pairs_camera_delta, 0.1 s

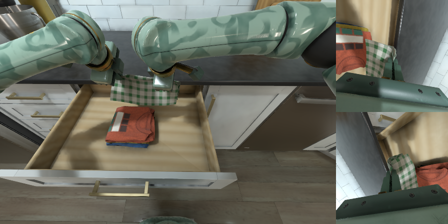R 5 -107 437, 12 8 99, -13 99 -6, 3. L -177 -129 454, -2 6 100, 12 -99 6, 3. Base. Head 0 50. Camera 506, 0 -64 -77

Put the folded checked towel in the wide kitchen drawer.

R: position x=+7 y=+11 z=-14 rotation rx=-4.5 ry=+1.8 rz=+3.7 grip=-3 | L: position x=+10 y=+3 z=-6 rotation rx=-5.0 ry=+1.4 rz=+4.0 grip=-3 | base forward=+0 left=+0 turn_left=+0.0
